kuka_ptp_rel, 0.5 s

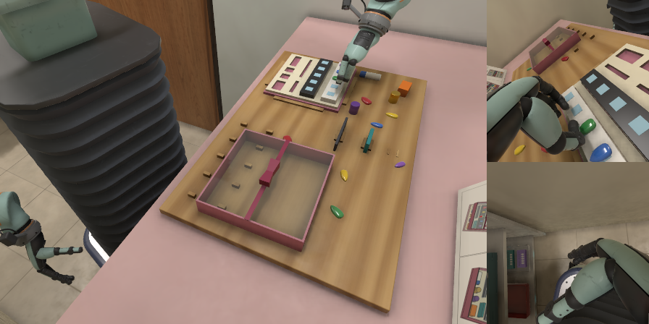R joints -28 13 -19 65 -143 1 -79, 136 -235 552, 67 57 -47, -5 -60 -80, 81, tips 13 -10 103, 18 89 104, 3 90 105. L joints 27 67 -37 66 143 -88 -59, 399 429 851, -17 -7 -98, -28 96 -2, 11, tips 14 -23 90, 15 -56 92, 6 -37 62. Torso joints 312. Base. Camera 661 -176 1255, -47 48 -74, 74 68 -2

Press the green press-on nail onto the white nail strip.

R: PTP_REL {A1 0.00, A2 -0.05, A3 0.07, A4 0.02, A5 -0.06, A6 0.07, A7 -0.05}
L: PTP_REL {A1 -1.50, A2 -0.68, A3 0.09, A4 0.12, A5 -0.52, A6 0.89, A7 -0.98}
L: GRIP(10.6)
